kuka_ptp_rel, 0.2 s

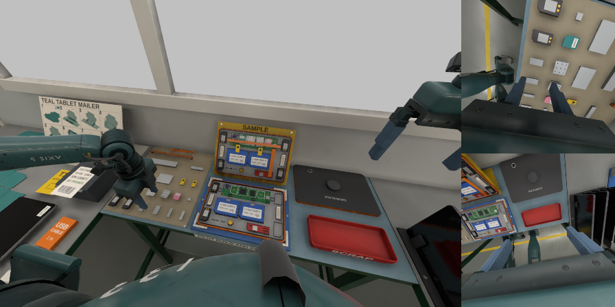R joints 119 59 -95 113 -68 102 -125, 386 -255 1058, 0 0 -100, 0 -100 0, 110. L joints 96 77 -116 125 -101 73 -41, 340 325 810, 0 0 -100, 100 0 0, 48. Torso joints 336. Base. Head 12 43. Camera 110 17 1269, 71 15 -69, 21 -98 0

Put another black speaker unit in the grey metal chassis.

L: PTP_REL {A1 -0.44, A2 6.50, A3 0.63, A4 -2.59, A5 0.29, A6 0.15, A7 -8.98}
